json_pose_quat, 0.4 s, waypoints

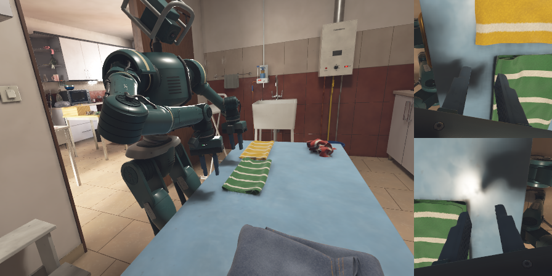R 300 -154 872, 11 0 -99, -97 -22 -10, 31. L 311 144 871, 11 1 -99, 97 -22 11, 31. Base. Camera 574 -763 1172, -40 88 -25, 91 40 -8
{"right": {"position": [0.300, -0.154, 0.872], "rotation": [0.035, -0.780, 0.624, -0.040], "gripper": 0.031}, "left": {"position": [0.311, 0.144, 0.871], "rotation": [0.031, 0.780, 0.624, 0.046], "gripper": 0.031}, "base": [0.000, 0.000, 0.000]}

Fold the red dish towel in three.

{"right": {"position": [0.312, -0.193, 0.910], "rotation": [0.042, -0.819, 0.570, -0.052]}, "left": {"position": [0.318, 0.175, 0.910], "rotation": [0.038, 0.820, 0.568, 0.059]}}
